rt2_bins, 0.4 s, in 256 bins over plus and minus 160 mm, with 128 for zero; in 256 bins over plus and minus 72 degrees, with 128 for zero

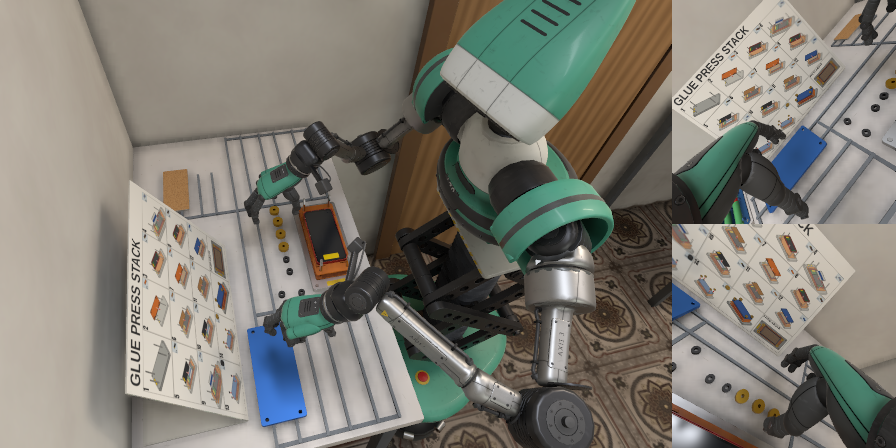R 493 -113 105, 0 -2 -100, 100 0 0, 76, tips 15 1 124, 24 93 125, 6 92 125, -10 40 66, -22 39 60. L 496 191 119, -1 0 -100, -95 32 1, 96, tips 15 9 124, 24 -102 125, 7 -102 125, -10 -40 66, -21 -39 60. Base. Camera 585 576 948, -21 -59 -78, -97 25 6

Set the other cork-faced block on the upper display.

0 182 81 117 128 129 129 51 128 128 128 128 128 128 128 128 128 128 128 128 128 128 128 128 128 128 128 128 128 0 128 128 128 128 128 128 128 128 128 128 128 128 128 128 128 128 128 128
